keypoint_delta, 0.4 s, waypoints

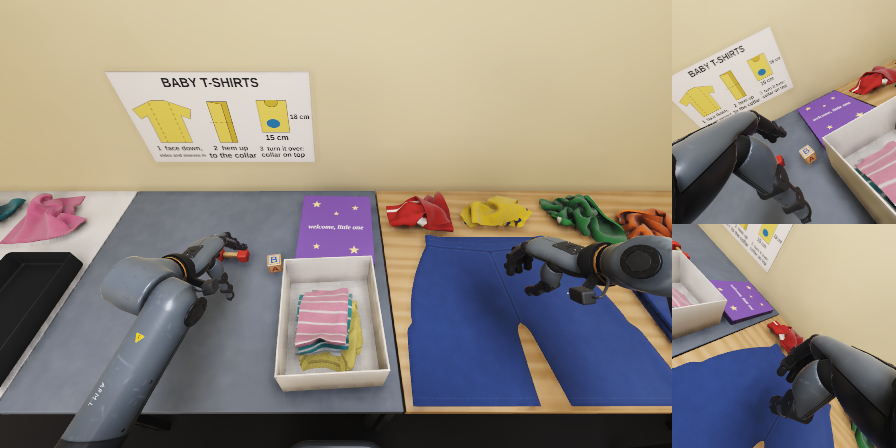R 373 504 298, 1 100 0, -26 0 97, 30, tips 17 24 123, 26 70 125, 6 70 124, -15 70 121. L -224 539 344, 24 96 16, 1 16 -99, 96, tips 17 11 123, 29 -101 125, 6 -105 125, -13 -41 67. Base. Head 0 49. Camera 748, 0 75 66, 100 0 0

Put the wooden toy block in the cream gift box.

R500500501499501503501501495t500500500i501501499m500501500r500499500 L521514539485502504475507494t499497501i500499500m500503500r500500500 B500500500 E500500
